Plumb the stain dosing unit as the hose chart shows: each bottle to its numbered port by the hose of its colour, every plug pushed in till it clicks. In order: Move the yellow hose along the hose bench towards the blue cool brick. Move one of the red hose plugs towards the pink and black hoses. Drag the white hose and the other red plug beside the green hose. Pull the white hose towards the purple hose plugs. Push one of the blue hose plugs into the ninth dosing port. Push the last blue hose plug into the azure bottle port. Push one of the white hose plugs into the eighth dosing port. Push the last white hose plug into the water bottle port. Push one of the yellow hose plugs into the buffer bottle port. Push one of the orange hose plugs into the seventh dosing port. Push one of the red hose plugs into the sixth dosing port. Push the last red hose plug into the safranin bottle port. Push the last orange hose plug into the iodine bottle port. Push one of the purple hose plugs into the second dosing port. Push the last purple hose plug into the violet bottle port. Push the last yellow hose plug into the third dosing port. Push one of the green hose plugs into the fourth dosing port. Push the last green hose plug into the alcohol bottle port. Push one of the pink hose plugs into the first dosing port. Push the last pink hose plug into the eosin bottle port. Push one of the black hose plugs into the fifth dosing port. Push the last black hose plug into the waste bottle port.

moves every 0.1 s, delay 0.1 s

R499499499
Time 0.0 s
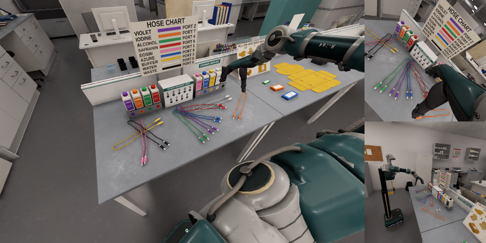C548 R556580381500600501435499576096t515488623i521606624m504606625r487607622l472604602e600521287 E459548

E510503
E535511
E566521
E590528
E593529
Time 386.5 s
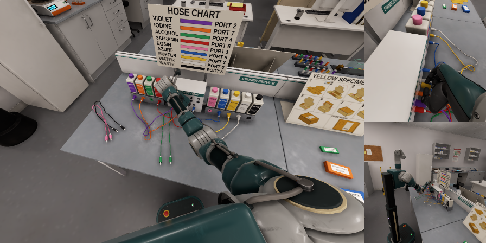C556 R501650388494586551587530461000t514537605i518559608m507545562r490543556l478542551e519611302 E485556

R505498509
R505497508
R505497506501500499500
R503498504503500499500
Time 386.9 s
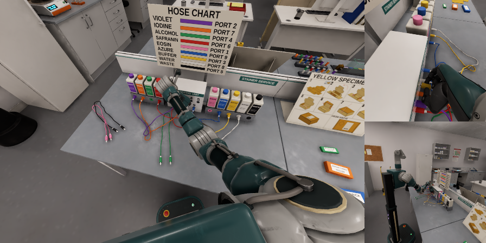C556 R501650388493585552587530461000t513537605i518559608m507545562r490543556l478542551e520612302 E485556

R502499501505499499500
R501498498505499499500t508525482i506473479
hold
hold
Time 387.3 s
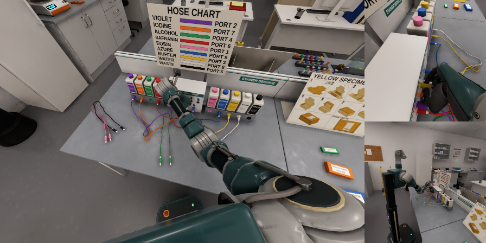C556 R501650387494583556588531463000t513537605i519559608m507545562r490543556l478542551e521613299 E485556

hold
hold
R500498499t508523484i506475481m500500501r500500501l500500501
R500499499t506512493i503486491m500499505r500499504l501499503
Rt505497500i500501498m500499506r500498508l501498507
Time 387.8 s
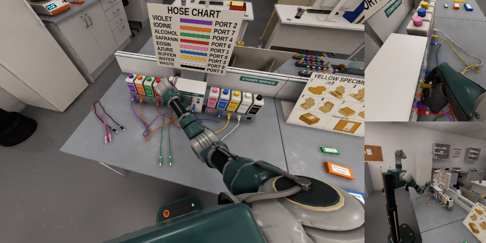C556 R501650387494583556588531463000t513537606i518558608m507545563r490543556l478542551e521614298 E485556

Rt504491502i499508499m500498508r500499505l500498505
R499499500t504490503i499509500m500500507
R499498498t502492501r500500502l500500502
R500490494t500498499i500502500m499501503
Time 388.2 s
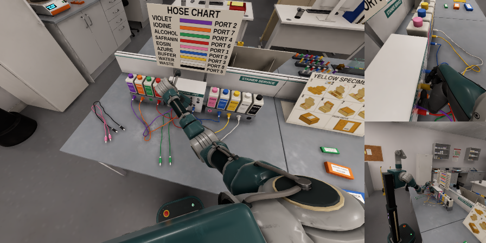C556 R501650388494582556588531463012t518528608i517566608m507543572r490541562l478539557e521614298 E485556

R502481488r500500502
R500474480t499502499i500499500r500500502l501500501
R497475475
R496483482r500499501
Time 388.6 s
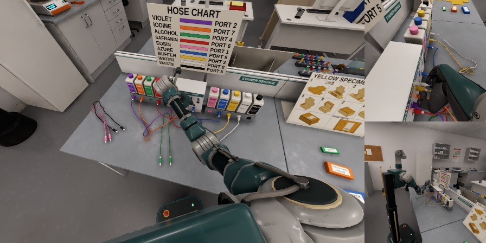C556 R502642382494582556588531463013t517527606i517567608m506544574r490541565l479539559e522615296 E485556

R497494492r500499501
hold
hold
B500501500
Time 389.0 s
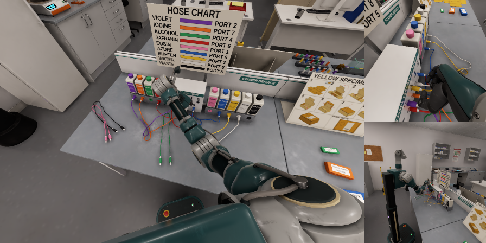C556 R501640379494582556588531463012t517528606i517567608m506544574r490540566l479539559e522617295 E485556

B502504500
B506511500
B510520500
B514530499
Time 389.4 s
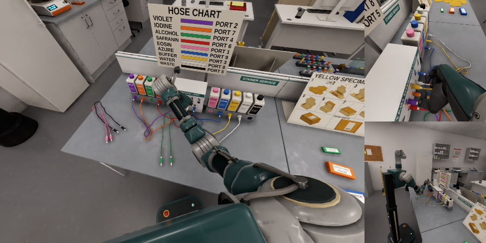C556 R500640379494582556588531463012t517528606i517567608m506544574r490540566l479539559e522617295 E485556

R497499499 B518538499
B521545499
B524550499
B527556499
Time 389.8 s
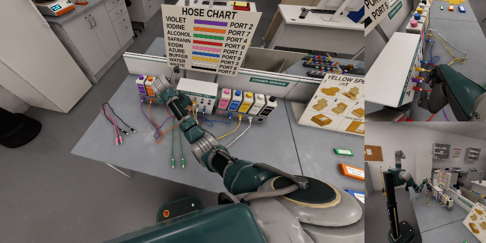C556 R500639379494582556588531463012t517528606i517567608m506544574r490540566l479539559e524617295 E485556

B529560499
B531564499
B532566499
B532567498
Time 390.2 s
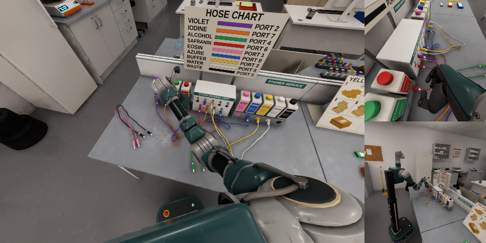C556 R500639379494582556588531463012t517528606i517567608m506544574r490540566l479539559e525617294 E485556

B532567498
B532566499
B531564499
B529560499
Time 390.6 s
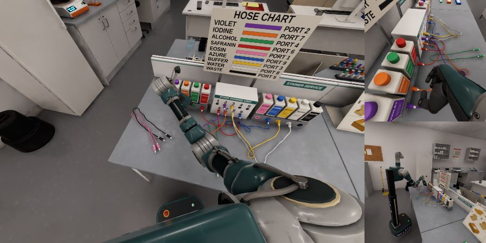C556 R501639379494582556588531463012t517528606i517567608m506544574r490540566l479539559e526617294 E485556

B526556498
B524550499
B521544499
B518537500
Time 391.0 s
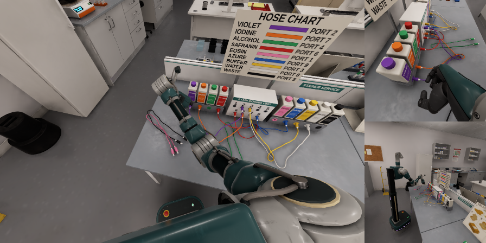C556 R501639379495582556588531463012t517528606i517567608m506544574r490540566l479539559e525617294 E485556

B514529499
B510521500
B506512500
hold
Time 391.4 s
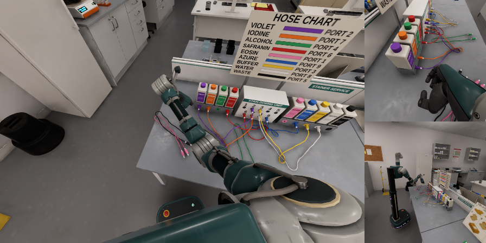C556 R501639379495582556588531463012t517528606i517567608m506544574r490540566l479539559e524617294 E485556

hold
hold
hold
hold
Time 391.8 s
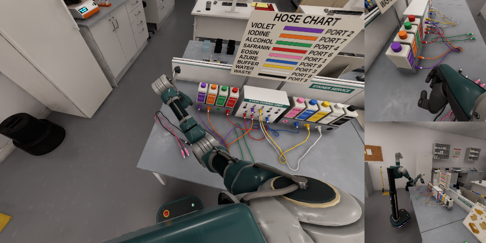C556 R501639379494582556588531463012t517528606i517567608m506544574r490540566l479539559e522617295 E485556

hold
hold
hold
R512502488500490499500
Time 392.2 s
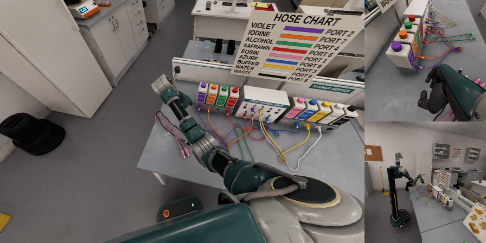C556 R501639379494582556588531463012t517528606i517567608m506544574r490540566l479539559e522617295 E485556

R525505477499479498500
R534506469499472498500
R533505470500470498500
R531506471500469497500e564512469
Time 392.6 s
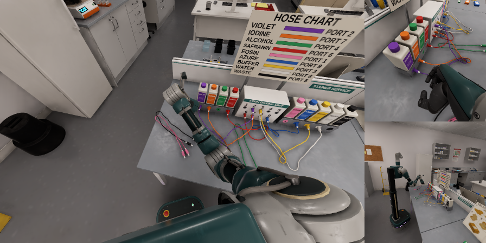C556 R510641370480583552595529490012t517528606i517566608m506544574r490540566l479539559e535624287 E485556

R529506473500469497500e565504470
R528505474500470497500e564497469
R527504475500470497500e562491468
R527504475501469497500e563485468
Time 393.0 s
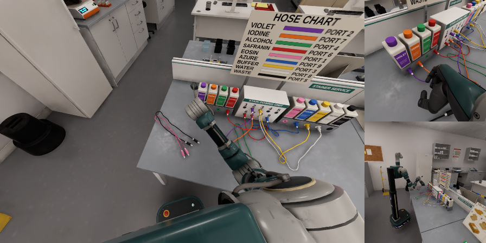C556 R521644360464584540592525531012t517528606i517566608m506544574r490540566l479539559e561627274 E485556

R527504476501469497500e563478468
R526504476501470498500e562470469
R526503476501470498500
R526504476502470498500
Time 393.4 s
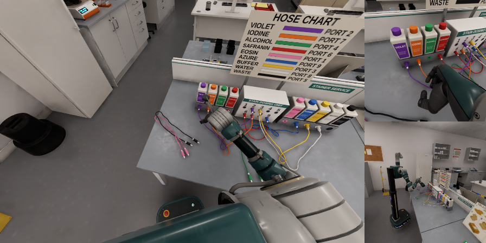C556 R531646350453586522571522567012t517528606i517566608m506544574r490540566l479539559e586619261 E485556

R526504477502470498500
R526504477502470499500
R526504477502469499500
R526504476503469499500
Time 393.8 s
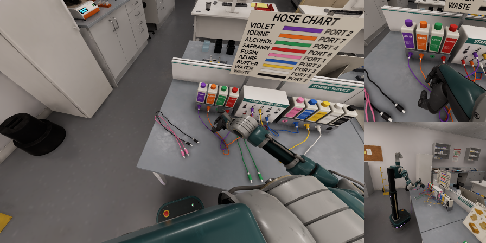C556 R542647340450586503537518591012t517528606i517566608m506544574r490540566l479539559e607599251 E485556

R525503477503470499500e529429504
R522503479502473500500e518445504
R520503482502475500500e510464501
R520504483502477500500e505481495
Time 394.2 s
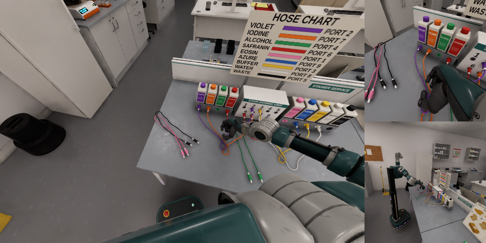C556 R551649330453587486498515599012t517528606i517566608m506544574r490540566l479539559e619573251 E485556

R519504483502477499500e500504485
R518503482502477500500e495523475
R518503480502475501500e493529476
R520503478503472501500
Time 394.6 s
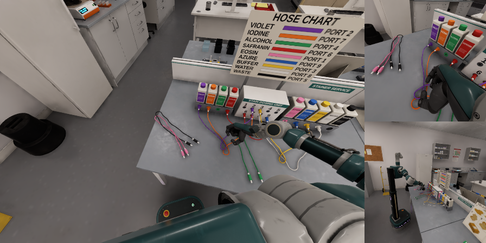C556 R560650323459588474467512594012t517528606i517566608m506544574r490540566l479539559e619572245 E485556

R523504476503469501500
R524504476502468501500
R525505476502469501500
R525505476502469501500
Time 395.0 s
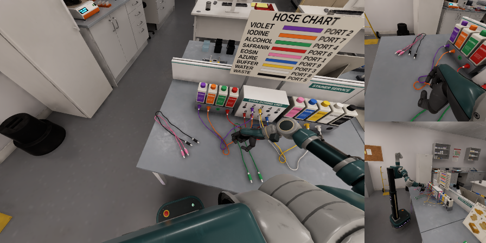C556 R570652314471588463431508572012t517528606i517566608m506544574r490540566l479539559e617578241 E485556

R526506474502469501500e501496512
R527507473501468501500
R529508472501469502500
R530509471501470502500
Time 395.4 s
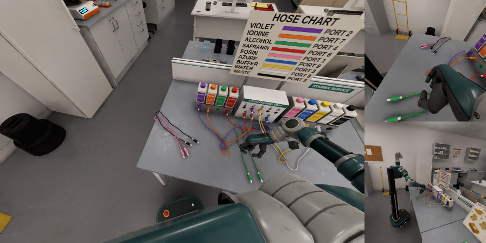C556 R582655303487589456407504537012t517528606i517566608m506544574r490540566l479539559e617578244 E485556

R527512474500474501500
R520516480500480500500
R511513488500488500500
R504506494
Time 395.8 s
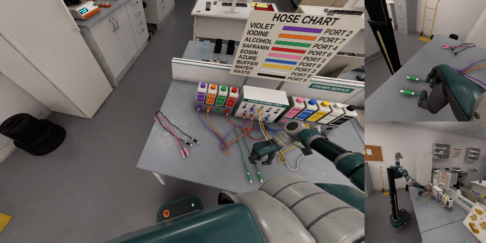C556 R592660294499589455400502505012t517528606i517566608m506544574r490540566l479539559e617578247 E485556

Re501498504
hold
hold
hold
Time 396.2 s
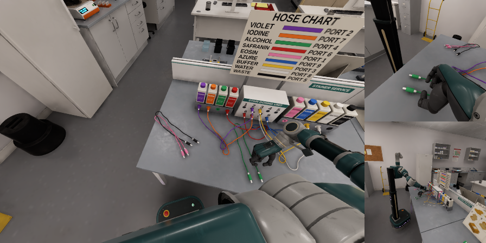C556 R593661293500589455400502503012t517528606i517566608m506544574r490540566l479539559e617577249 E485556

hold
hold
R500500499
R500501499
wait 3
R500506488500496500500
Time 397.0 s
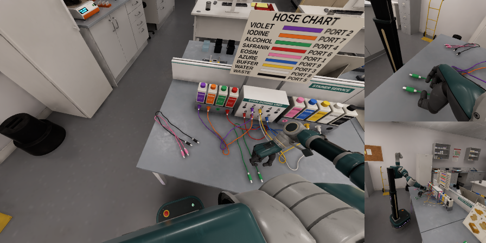C556 R593661293500589455400502503012t517528606i517566608m506544574r490540566l479539559e617577249 E485556

R502513477500492500500
R502517473500491500500
R501516479500493500500
R500516487500495500500
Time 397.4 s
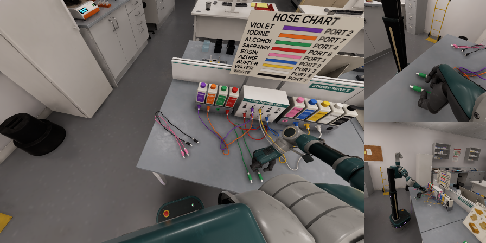C556 R594665287504589455400502495012t517528606i517566608m506544574r490540566l479539559e617578246 E485556

R500515495
R499513499
R499511500
R499507499
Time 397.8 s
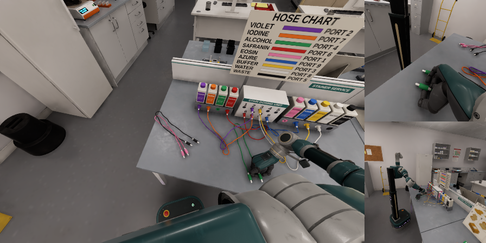C556 R594672283506589455400502490012t517528606i517566608m506544574r490540566l479539559e616582246 E485556

R499504499
Rt499500501
Ri499501502
hold
